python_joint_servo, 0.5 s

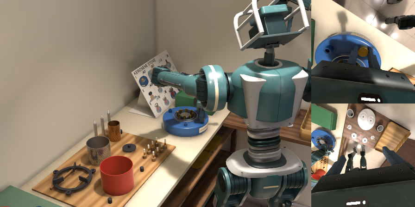R joints 136 27 -124 61 -51 102 -154, 524 -243 517, 0 0 -100, 0 -100 0, 110. L joints 81 32 -107 90 81 -68 -49, 469 144 81, 0 0 -100, -94 35 0, 29. Torso joints 479. Base. Camera -1281 575 1101, 88 -9 -46, -12 -99 -3
right.servo_j([2.373, 0.471, -2.165, 1.063, -0.887, 1.779, -2.693])
right.gripper.move(0.110)
left.servo_j([1.406, 0.558, -1.870, 1.577, 1.411, -1.189, -0.858])
left.gripper.move(0.029)
torso.move(0.479)
base.move(0.000, 0.000, 0.000)

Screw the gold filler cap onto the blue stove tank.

right.servo_j([2.373, 0.469, -2.165, 1.060, -0.887, 1.781, -2.694])
left.servo_j([1.426, 0.543, -1.900, 1.559, 1.447, -1.184, -1.612])
left.gripper.move(0.000)
